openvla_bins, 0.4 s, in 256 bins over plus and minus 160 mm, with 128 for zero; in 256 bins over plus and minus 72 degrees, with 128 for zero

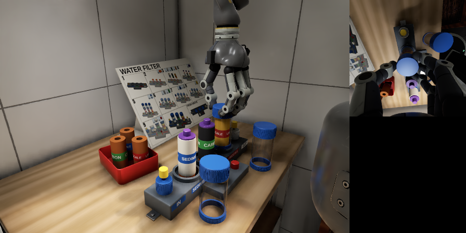R 138 -32 622, 3 94 34, 62 25 -75, 52, tips 0 -39 175, 30 19 178, 0 37 178, -30 21 178. Camera 1081, -3 -94 -34

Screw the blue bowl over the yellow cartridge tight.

128 122 126 128 125 127 104 128 117 130 128 136 129 128 137 129 128 136 129
